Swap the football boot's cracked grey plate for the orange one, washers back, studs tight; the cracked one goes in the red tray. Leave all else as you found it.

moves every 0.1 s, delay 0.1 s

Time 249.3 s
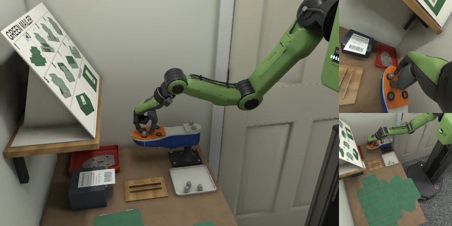C528 R472638479500600502404500527011t515529625i515566625m506544574r490540566e563610495

R503499470496496502500
R521498475496498502500t511502501
R525498492499500500500t520502502
R515500518504503499500t505501500
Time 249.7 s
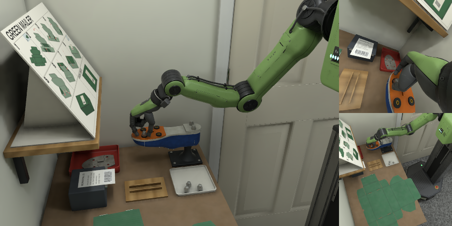C528 R472638472499600498403500524013t511527625i515566626m506544574r490540566e564611491

R496501528504504499500t500500499
R480502527504504498500t498500500i499500500
R479504513501501498500t498500500i498501500
R485499485497498501500
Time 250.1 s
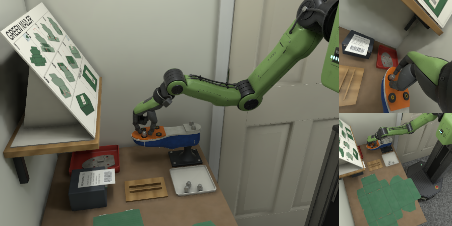C528 R472638479501600502404500527012t516528624i516566626m506544574r490540566e563610494

R502499471496497502500
R520498474496497502500t508504500
R525498493499500501500t514506500
R516500519503503499500t503502500
